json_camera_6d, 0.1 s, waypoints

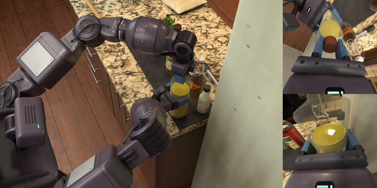R 160 -6 1317, 89 -38 25, 45 70 -55, 79. L 156 -69 1230, 4 61 79, 48 -71 52, 36. Camera 1198, -3 -60 -80
{"right": {"position": [0.160, -0.006, 1.317], "rotation": [-0.033, -0.608, -0.793, 0.452, 0.698, -0.554], "gripper": 0.079}, "left": {"position": [0.156, -0.069, 1.230], "rotation": [-0.878, -0.359, 0.315, 0.476, -0.709, 0.520], "gripper": 0.036}}

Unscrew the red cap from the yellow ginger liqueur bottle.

{"right": {"position": [0.161, -0.005, 1.317], "rotation": [-0.026, -0.608, -0.794, 0.452, 0.701, -0.551], "gripper": 0.069}, "left": {"position": [0.155, -0.070, 1.231], "rotation": [-0.984, 0.155, -0.089, -0.178, -0.786, 0.593], "gripper": 0.000}}
